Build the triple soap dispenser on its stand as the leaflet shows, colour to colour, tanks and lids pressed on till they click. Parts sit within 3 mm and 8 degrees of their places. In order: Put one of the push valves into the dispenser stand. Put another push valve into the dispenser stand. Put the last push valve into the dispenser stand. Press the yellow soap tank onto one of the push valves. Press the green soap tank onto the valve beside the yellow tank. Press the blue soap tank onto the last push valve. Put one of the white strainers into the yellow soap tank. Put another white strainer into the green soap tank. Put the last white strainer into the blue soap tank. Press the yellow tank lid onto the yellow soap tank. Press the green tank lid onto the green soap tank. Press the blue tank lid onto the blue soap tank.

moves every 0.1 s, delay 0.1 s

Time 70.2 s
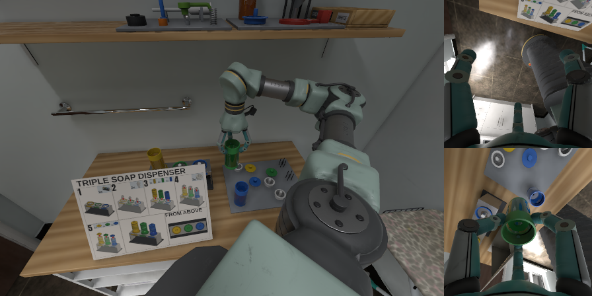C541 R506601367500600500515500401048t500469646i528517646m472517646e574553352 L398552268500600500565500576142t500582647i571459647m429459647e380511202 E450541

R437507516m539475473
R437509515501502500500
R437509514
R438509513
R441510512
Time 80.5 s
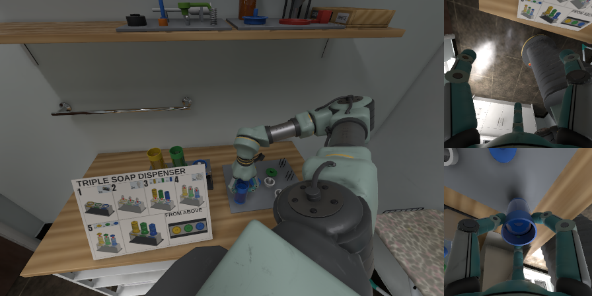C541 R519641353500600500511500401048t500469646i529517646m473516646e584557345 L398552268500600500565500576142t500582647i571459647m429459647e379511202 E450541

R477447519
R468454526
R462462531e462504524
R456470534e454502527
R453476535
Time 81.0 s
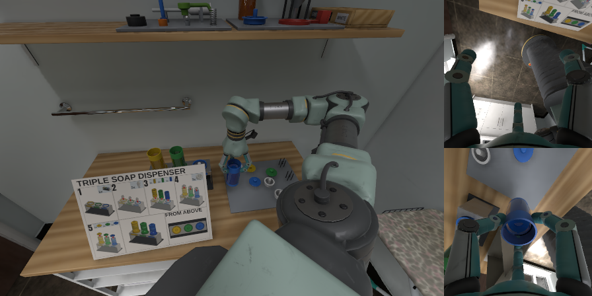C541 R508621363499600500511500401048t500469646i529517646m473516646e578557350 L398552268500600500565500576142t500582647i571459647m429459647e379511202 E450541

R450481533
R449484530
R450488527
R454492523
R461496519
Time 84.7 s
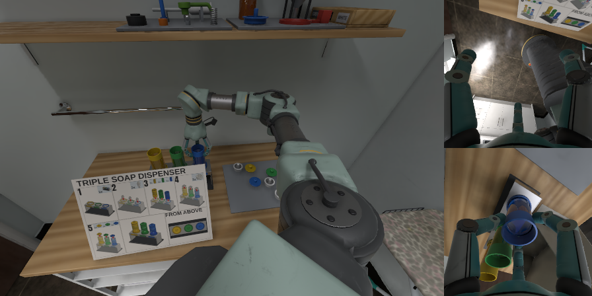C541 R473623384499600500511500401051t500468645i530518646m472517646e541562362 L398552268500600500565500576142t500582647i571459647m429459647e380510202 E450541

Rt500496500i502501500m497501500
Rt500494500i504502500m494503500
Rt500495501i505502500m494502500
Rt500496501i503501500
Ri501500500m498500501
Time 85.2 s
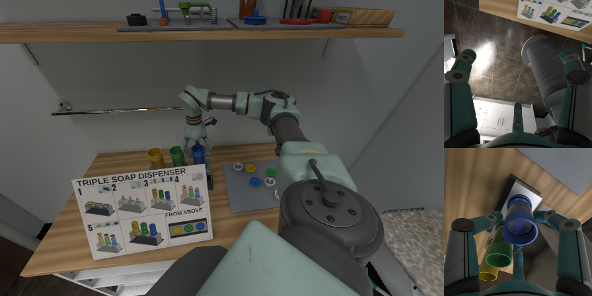C541 R473623384499600500511501401063t500461646i535521646m467520646e541562362 L398552268500600500565500576142t500582647i571459647m429459647e380510202 E450541

hold
hold
R500488498
R502477499
R511464502
R524460506t500504500i497498500m504498499
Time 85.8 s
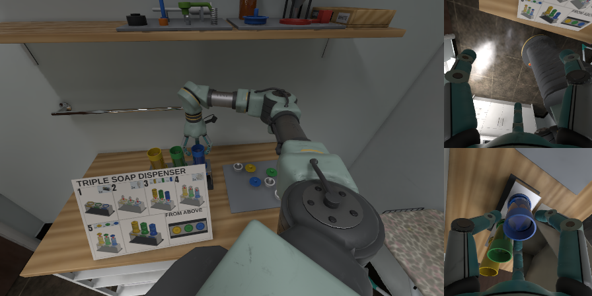C541 R473619384499600501511501401066t500459646i536521646m465520647e541561362 L398552267500600500565500576142t500582647i571459647m429459647e380510201 E450541

R541468512t500512500i490494500m511494499
R554482517m511494500
R562497520t500512500i490494500m510494500
R564505520t500510500i490494500m509494500
R561516519500500499500t500505500i492495500m504497500
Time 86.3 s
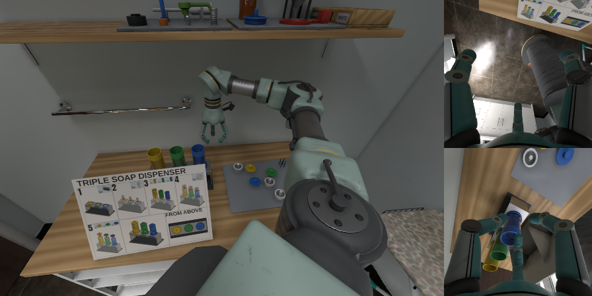C541 R493610391499600500511501401040t500473646i525515646m476514647e555555360 L398552267500600500565500576142t500582647i571459647m429459647e380510202 E450541

R557526518t500504500i496498500m504498500
R548539515t500502499i498499499m503499499
R540549512t500509497i491495496m511494496
R529557508t500503499i496498499m504498499
R521560506t500507498i490494496m509495496
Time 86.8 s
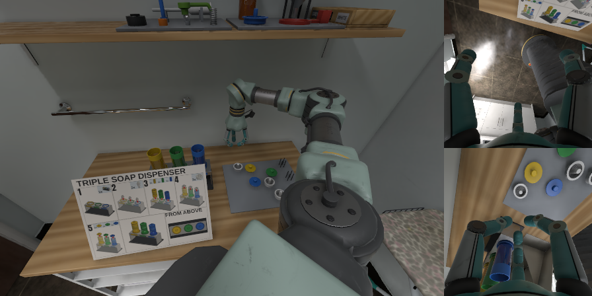C541 R515625399500600500511500401020t500482645i516509645m485509645e569558354 L398552267500600500565500576142t500582647i571459647m429459647e379511202 E450541

R513557504t500496502i504502502m496502502
R508550501
R504539500
R502528499
R501519499500500500500
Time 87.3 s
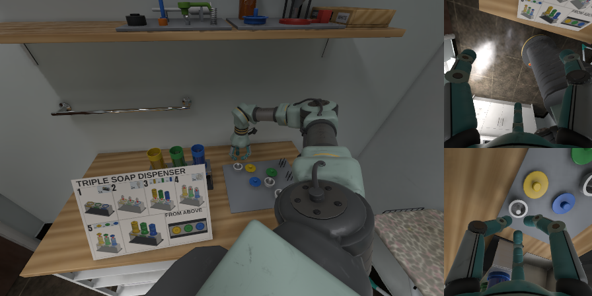C541 R520648400500600500511500401024t500480646i518510646m483510646e569564354 L398552267500600500565500576142t500582647i571459647m429459647e380511201 E450541

R500512498
R500506498
hold
hold
hold
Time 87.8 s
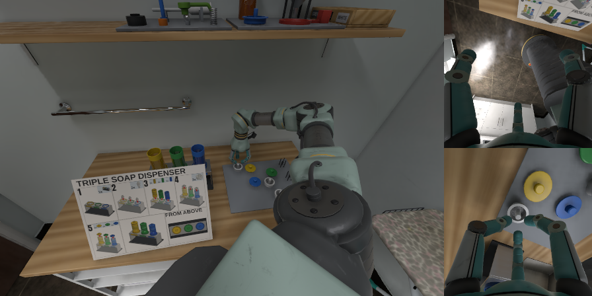C541 R520653400500600500511500401025t500479647i518510646m483510646e567567354 L398552267500600500565500576142t500582647i571459647m429459647e380511201 E450541

R501503499
R501508499
R501513499
R500515499
R500515499
R500513499
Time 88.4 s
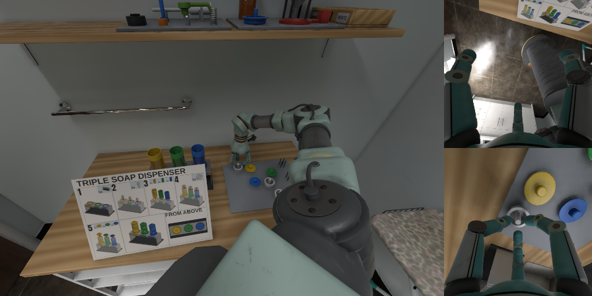C541 R521658401500600500511500401025t500479647i518510646m483510646e566568355 L398552267500600500565500576142t500582647i571459647m429459647e380511201 E450541

R500508499
hold
R500499498
Rt500504500i497499500m503498500
Rt500505500i497498500
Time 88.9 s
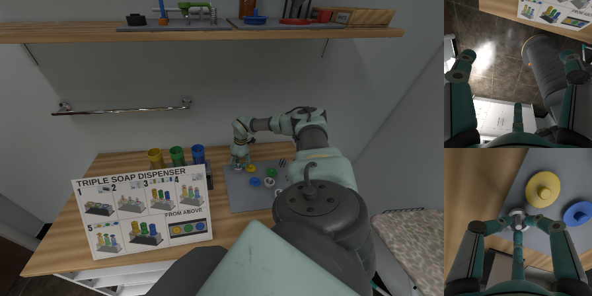C541 R520661401500600500511500401025t500479647i518510646m483510646e565570355 L398552267500600500565500576142t500582647i571459647m429459647e380511201 E450541

Rt500505500m504498500
Rt500505500i497498500m504498500
Rt500505500i497498500m504498500
Rt500505500i497498500m504498500
Rt500505500i496498500m504498500
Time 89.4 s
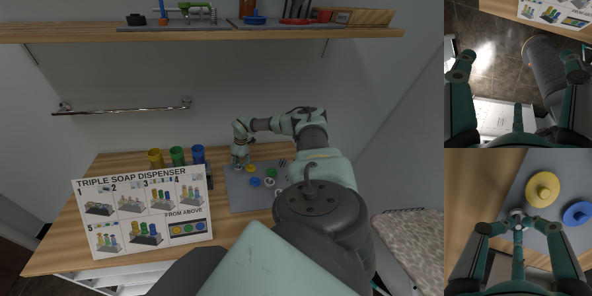C541 R521661401500600500511500401012t500487647i514508646m488507646e565570355 L398552267500600500565500576142t500582647i571459647m429459647e380511201 E450541

Rt500505500m504498500
Rt500503499i497499499m503498499
Rt500508495i490494494m511494493
Rt500513491i483490488m518489487
Rt500515491i481488487m520488486
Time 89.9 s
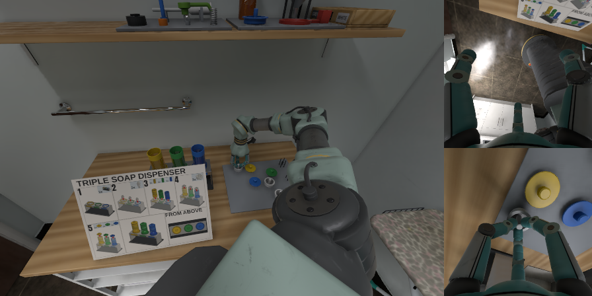C541 R521661401500600500511500401007t500491646i512507646m490506646e565570355 L398552267500600500565500576142t500582647i571459647m429459647e380511201 E450541

Rm518489487
Ri481490488
Rm518490487
hold
hold
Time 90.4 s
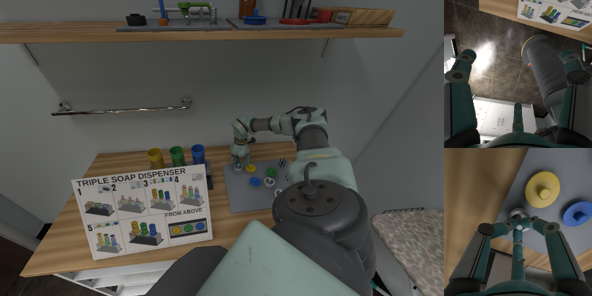C541 R521661401500600500511500401006t500491646i512506646m491505646e565570355 L398552267500600500565500576142t500582647i571459647m429459647e380511201 E450541

R500488498
R500475498
R499456498m519491488
R497443498
R493435497
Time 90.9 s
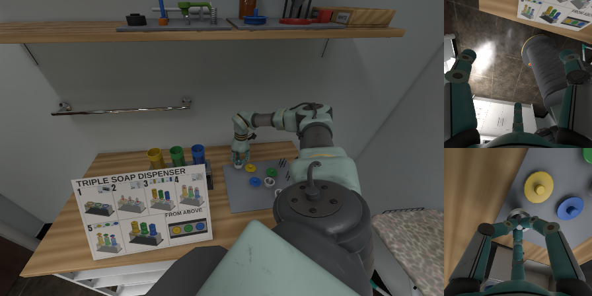C541 R520652400500600500511500401006t500491646i512506646m491505646e567567354 L398552267500600500565500576142t500582647i571459647m429459647e380511201 E450541

R488432496
R483433494
R476434493e490483506
R468439491e481483510
R460444489e473485512
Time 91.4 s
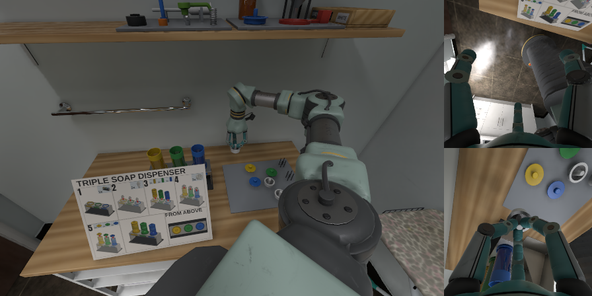C541 R513624399500600500511500401006t500491646i512506646m491505646e569559354 L398552267500600500565500576142t500582647i571459647m429459647e379511201 E450541

R452452486
R446460484
R440470483
R437478483
R435486483
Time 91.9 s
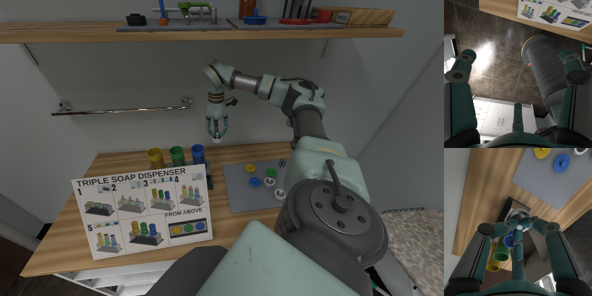C541 R491606394500600500511500401006t500491646i512506646m491505646e556553360 L398552267500600500565500576142t500582647i571459647m429459647e380511201 E450541

R434491482
R433494482
R433495482
R433496482
R434497482
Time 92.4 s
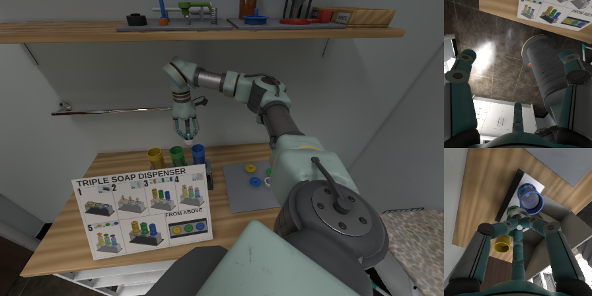C541 R462603387500600500511500401006t500491646i512506646m491505646e531552363 L398552267500600500565500576142t500582647i571459647m429459647e380510201 E450541

R436499482
R440500483
R448503485
R458504488m519492488
R471506491
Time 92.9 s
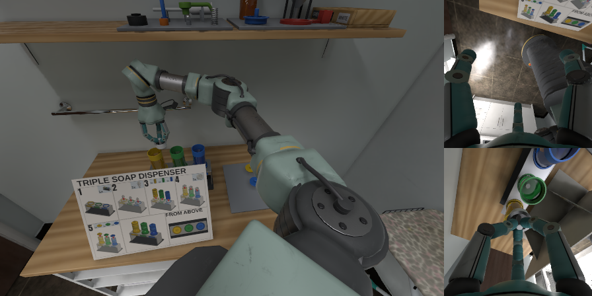C541 R436603380500600500511500401006t500491646i512506646m491505646e505551360 L398552267500600500565500576142t500582647i571459647m429459647e380510202 E450541

R482506494
R491505496
R497504498
hold
hold
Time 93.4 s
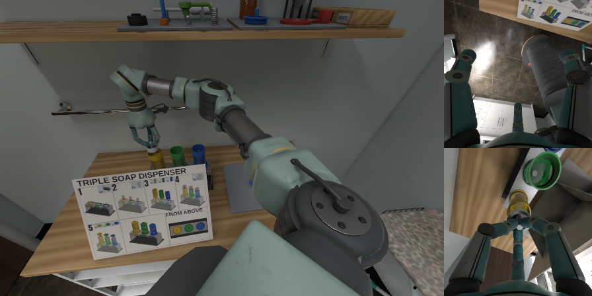C541 R429606379500600500511500401006t500491646i512506646m491506646e496552357 L399552267500600500565500576142t500582647i571459647m429459647e380510201 E450541

hold
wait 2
Rt500513493i480491488
R502499498
hold
hold
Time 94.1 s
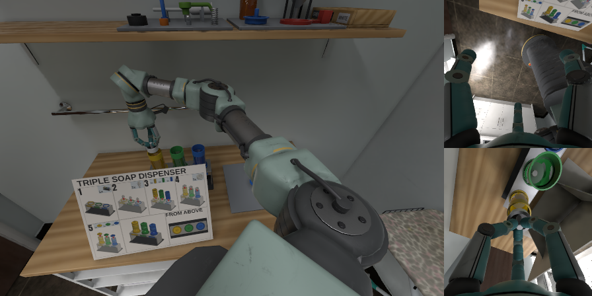C541 R429606379500600500511500401006t500491646i512507646m491506646e496553357 L398552267500600500565500576142t500582647i571459647m429459647e380510201 E450541

hold
R501503499
R501507500
R501513500
R500515499
R500516499
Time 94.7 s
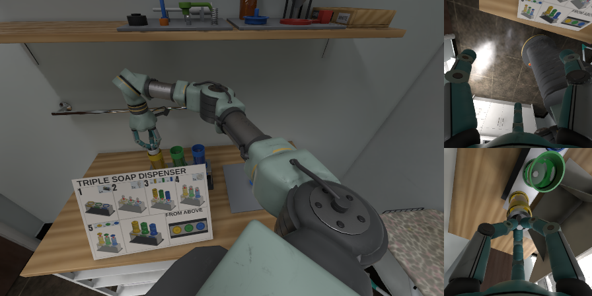C541 R429610379500600500511500401006t500491646i512507646m491506646e496554357 L398552267500600500565500576142t500582647i571459647m429459647e380510202 E450541

R501515498
R502513498
R501510499
R501507499
R501505499
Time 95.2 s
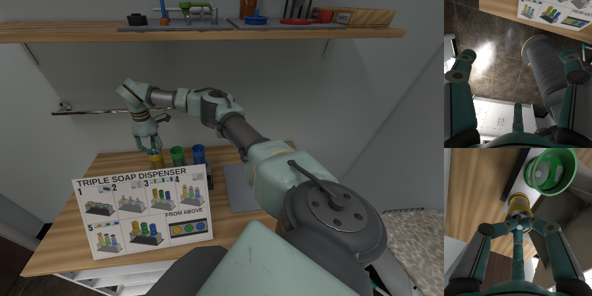C541 R429616379500600500511500401006t500491646i512507646m491506646e496559357 L398552267500600500565500576142t500582647i571459647m429459647e380510201 E450541

hold
hold
hold
Rt500510495i484492491m515494492
Rt500503498i494497497m505498497
Rt500499500i501500500m499500500
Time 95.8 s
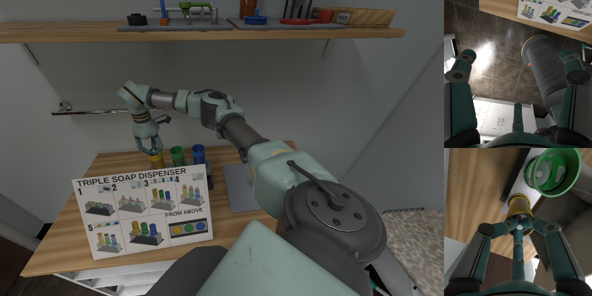C541 R429617379500600500511500401006t500491646i512507646m491506646e496559357 L398552267500600500565500576142t500582647i571459647m429459647e380510201 E450541

Rt500498500i502501500m498501500
Rt500497500i503502500m498501500
Rm498501500
Rt500498500
Rt500496500i500500501m498501500
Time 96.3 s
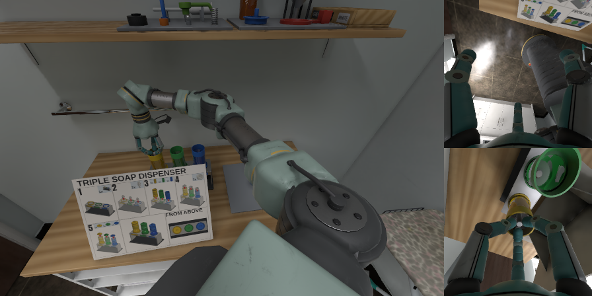C541 R429617379500600500511500401013t500487646i515509646m488507646e496559357 L398552267500600500565500576142t500582647i571459647m429459647e380510201 E450541

R501499498i499499500
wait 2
Rt500498501
Rm499501501
Rm498502501
R501497499t500498501
R501489499
R505480499t500493501i503502500m494504501
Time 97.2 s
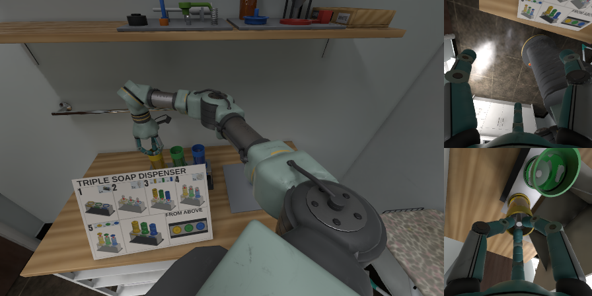C541 R429617379500600500511500401015t500485646i514508646m487508646e496559357 L398552267500600500565500576142t500582647i571459647m429459647e380510202 E450541

R521474499t500493501i504502500m495503500
R541475497t500496500m497501500
R558482498m499500500
R566489497
R569496498t500501500i500501500
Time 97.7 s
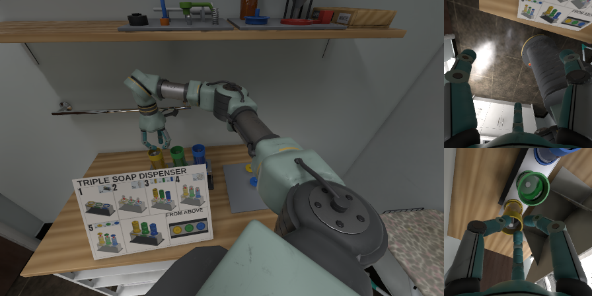C541 R440609379500600501511501401026t500478647i518510646m482511647e509555361 L399552267500600500565500576142t500582647i571459647m429459647e381510202 E450541

R568499498
R567501498
R567502497
R567503497
R567503497
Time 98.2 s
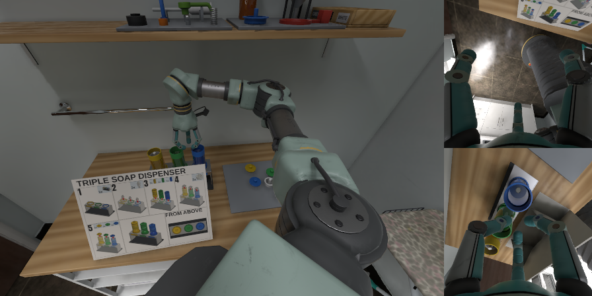C541 R469609378499600500511500401026t500479647i518511646m482510647e538555363 L398552267500600500565500576142t500582647i571459647m429459647e380511201 E450541

R567503497
R567503497
R567503497
R567503497
R566503497
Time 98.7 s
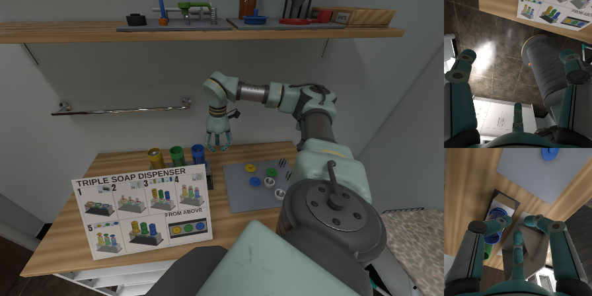C541 R498611378499600500511500401026t500479647i518511646m482510647e566555356 L398552267500600500565500576142t500582647i571459647m429459647e380511202 E450541

R566504497
R566507498
R566512497
R563519498
R560525497
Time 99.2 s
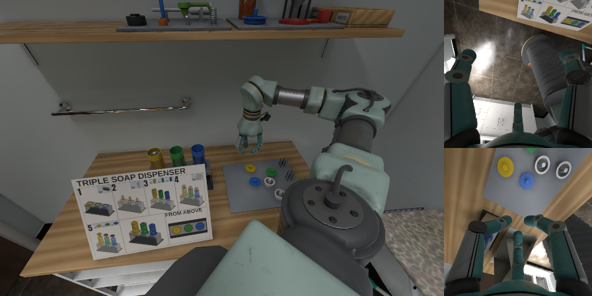C541 R527614377500600500511500401026t500479647i518511646m482510647e589553342 L398552268500600500565500576142t500582647i571459647m429459647e379511202 E450541

R555534498
R549541498
R539549498
R531553498e504506497
R521552499
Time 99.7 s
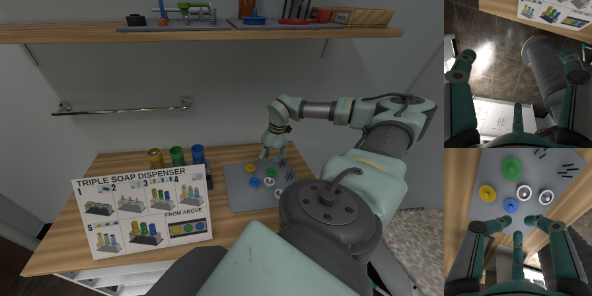C541 R550630377500600500511500401026t500479647i518511646m482510647e600551331 L398552268500600500565500576142t500582647i571459647m429459647e379511202 E450541

R513547499
R506537499
R504527498
R501517498
R501511498
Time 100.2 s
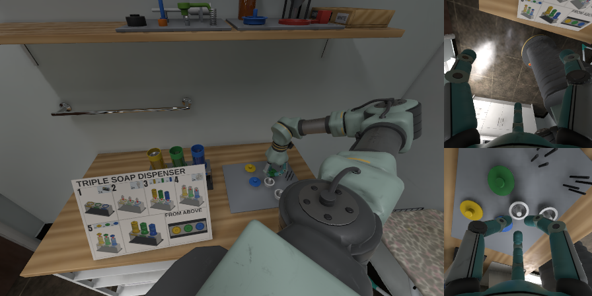C541 R556650376500600500511500401026t500479647i518511646m482510647e598554333 L398552268500600500565500576142t500582647i571459647m429459647e379511202 E450541

R500506498
hold
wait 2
R500498499
hold
R499498499
